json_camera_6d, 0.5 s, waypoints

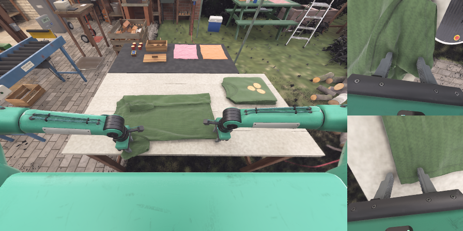R 245 117 667, 0 51 86, 0 -86 51, 51. L -237 163 633, 0 58 81, 9 81 -58, 52. Base. Head 0 54. Camera 627, 0 -58 -81
{"right": {"position": [0.245, 0.117, 0.667], "rotation": [-1.000, 0.005, -0.001, -0.005, -0.863, 0.506], "gripper": 0.051}, "left": {"position": [-0.237, 0.163, 0.633], "rotation": [0.996, -0.073, 0.055, 0.091, 0.811, -0.578], "gripper": 0.052}, "base": [0.000, 0.000, 0.000], "head": [0.001, 0.943]}

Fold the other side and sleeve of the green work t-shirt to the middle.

{"right": {"position": [0.245, 0.119, 0.671], "rotation": [-1.000, 0.005, -0.001, -0.005, -0.863, 0.505], "gripper": 0.051}, "left": {"position": [-0.237, 0.167, 0.637], "rotation": [0.996, -0.073, 0.054, 0.091, 0.811, -0.578], "gripper": 0.052}, "base": [0.000, 0.000, 0.000], "head": [0.000, 0.941]}
